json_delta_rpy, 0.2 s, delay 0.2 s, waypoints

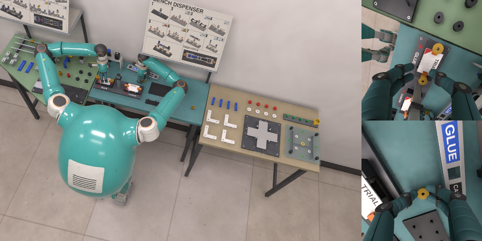R 553 -83 816, 0 0 -100, 94 -34 0, 15, tips 0 -16 144, 12 16 146, -12 16 146. L 449 134 893, -5 -2 -100, 95 31 -5, 30, tips 0 24 146, 12 -23 146, -12 -23 146. Base. Camera -600 -367 2462, 49 -1 -87, 21 -97 13

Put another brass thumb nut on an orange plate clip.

{"right": {"position": {"x": -25.0, "y": -25.9, "z": 30.0}, "rotation": {"roll": 0.0, "pitch": 0.0, "yaw": 11.1}, "grip": 0.00, "thumb": {"thumb_x": 0.0, "thumb_y": 13.5, "thumb_z": -5.5}, "index": {"index_x": 0.0, "index_y": -12.2, "index_z": -4.6}, "middle": {"middle_x": 0.0, "middle_y": -13.1, "middle_z": -4.4}}, "left": {"position": {"x": 22.0, "y": -44.3, "z": -10.0}, "rotation": {"roll": -0.4, "pitch": 0.1, "yaw": 4.5}, "thumb": {"thumb_x": 0.0, "thumb_y": -0.1, "thumb_z": 0.0}, "index": {"index_x": 0.0, "index_y": 0.0, "index_z": -0.5}, "middle": {"middle_x": 0.0, "middle_y": -0.1, "middle_z": -0.5}}, "base": {"forward": 0.4, "left": 0.3, "turn_left": 0.0}}
